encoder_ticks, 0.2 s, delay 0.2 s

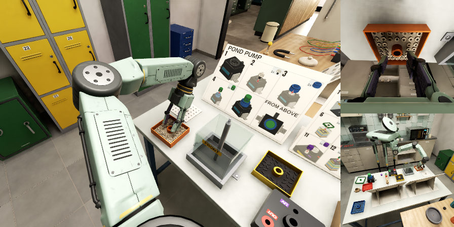R joints -33 109 106 88 67 104 -5, 700 -1 59, -34 34 -88, -70 -72 0, 47. Torso joints 602. Base. Head 0 44. Camera 238 0 557, 73 0 -69, 0 -100 0
1668,3293,3254,3051,2811,3236,1991,47,602,0,0,2048,2048,2543

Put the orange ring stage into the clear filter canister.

1668,3283,3261,3055,2819,3227,1987,47,602,0,0,2048,2048,2543
